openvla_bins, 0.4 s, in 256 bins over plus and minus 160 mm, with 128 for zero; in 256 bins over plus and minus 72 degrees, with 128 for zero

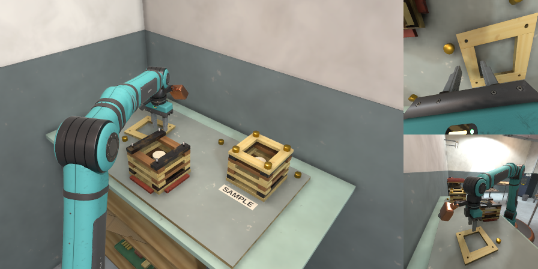R -177 -33 1324, -2 83 56, -86 -31 42, 44. Base. Camera 789, 2 -82 -57

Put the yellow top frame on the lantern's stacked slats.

127 145 140 128 128 128 101 128 128 128
